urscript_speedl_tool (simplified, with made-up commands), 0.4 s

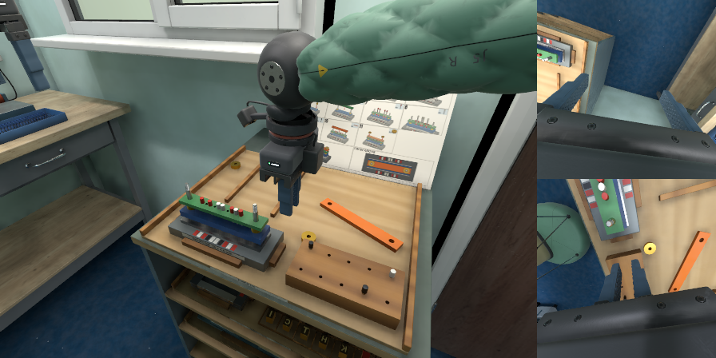R 27 287 349, -1 100 0, 45 0 89, 17. L -430 107 473, 0 100 0, -93 0 37, 110. Base. Camera 431, -2 56 83, 100 3 0

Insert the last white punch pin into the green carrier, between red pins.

right: speedl(in_tool([-0.234, 0.015, 0.033, 0.00, 0.00, 0.00]), a=5)
right: rq_move(215)
left: speedl(in_tool([0.001, -0.001, -0.001, 0.00, 0.00, 0.00]), a=5)
left: rq_move(0)
set_base([0.000, 0.000, 0.000])
